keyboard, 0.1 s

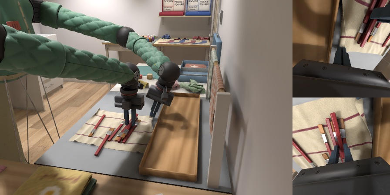R -72 462 861, 0 100 0, 96 0 -26, 16. L 25 467 951, -33 94 7, -92 -34 20, 2. Base. Camera 494, 0 38 93, 100 1 0

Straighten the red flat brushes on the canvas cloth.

R> z10 L> z3
